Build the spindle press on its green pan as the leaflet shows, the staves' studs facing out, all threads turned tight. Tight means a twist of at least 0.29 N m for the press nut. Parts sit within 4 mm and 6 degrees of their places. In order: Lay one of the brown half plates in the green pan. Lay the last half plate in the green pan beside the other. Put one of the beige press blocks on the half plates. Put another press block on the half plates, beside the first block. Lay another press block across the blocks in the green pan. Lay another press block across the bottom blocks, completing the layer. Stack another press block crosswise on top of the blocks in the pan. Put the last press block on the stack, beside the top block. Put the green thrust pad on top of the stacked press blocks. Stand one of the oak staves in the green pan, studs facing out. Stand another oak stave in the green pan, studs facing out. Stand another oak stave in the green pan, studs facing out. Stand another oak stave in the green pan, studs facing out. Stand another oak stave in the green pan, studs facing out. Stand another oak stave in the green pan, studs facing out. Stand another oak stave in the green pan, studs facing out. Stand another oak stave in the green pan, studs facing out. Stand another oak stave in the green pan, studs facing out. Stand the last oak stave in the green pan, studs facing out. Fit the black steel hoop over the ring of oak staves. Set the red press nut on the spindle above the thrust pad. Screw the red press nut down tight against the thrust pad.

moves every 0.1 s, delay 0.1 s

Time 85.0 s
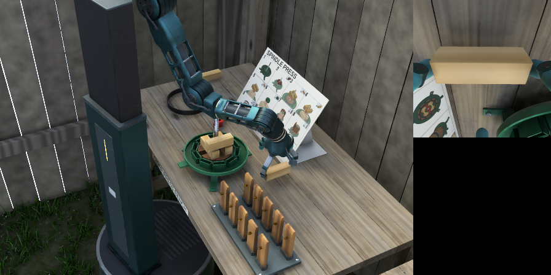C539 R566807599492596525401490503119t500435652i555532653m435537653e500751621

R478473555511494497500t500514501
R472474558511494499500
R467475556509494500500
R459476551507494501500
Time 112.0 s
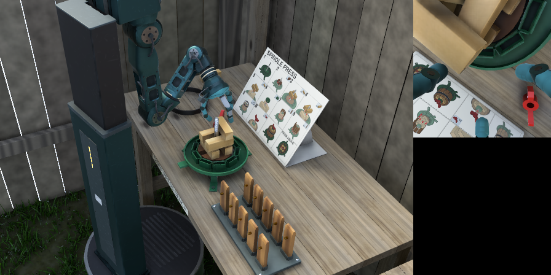C539 R524787642532595493458521588097t500443653i549528653m451528653e458781637

R497521548537514489500t500486500i513508500m487507500
R497516550539517494500
R496512551541519498500i504502499
R496508552541522503500
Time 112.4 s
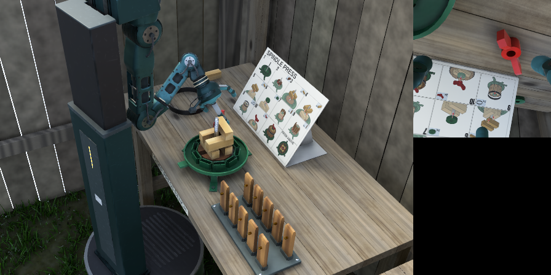C539 R523795664548582532480474595130t500426653i563536653m437537653e448781630

R496505553541524508500
R497504554539526513500
R498504555537527518500
R498505557534527523500
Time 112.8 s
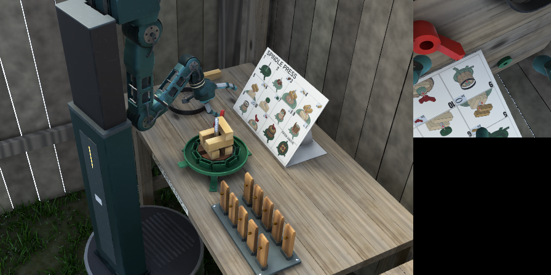C539 R521797687555563555519427565131t500426653i564537652m436537653e448781629

R496506558530527527500
R494507559526527531500
R493507560522528534500
R492507559518528537500
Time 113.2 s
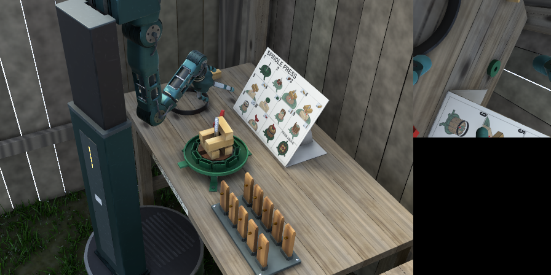C539 R519800712554562557567428515131t500426653i564537652m436537653e457781637

R491506557515528539500
R492504555512529540500
R492502553509529541500
R492501550506529541500
